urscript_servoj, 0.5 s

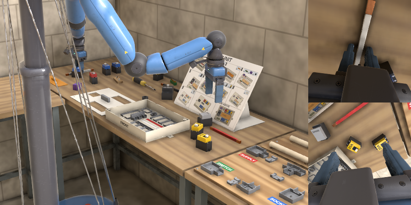R joints 11 24 89 0 -113 -11, 559 -309 192, 0 0 -100, 0 -100 0, 94. L joints 84 37 35 0 -72 -62, 140 750 14, 0 0 -100, 37 -93 0, 26. Torso joints 775. Base. Camera -136 -2031 850, 24 91 -35, 97 -25 0
servoj([0.1917, 0.4201, 1.5602, -0.0001, -1.9805, -0.1917]) # right
rq_move(0) # right
servoj([1.4595, 0.6408, 0.6178, 0.0003, -1.2559, -1.0820]) # left
rq_move(185) # left
set_torso([0.775])
set_base([0.000, 0.000, 0.0000])

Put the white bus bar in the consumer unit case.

servoj([0.1922, 0.4203, 1.5594, 0.0002, -1.9800, -0.1921]) # right
servoj([1.4590, 0.6386, 0.6231, 0.0003, -1.2589, -1.0816]) # left
rq_move(255) # left
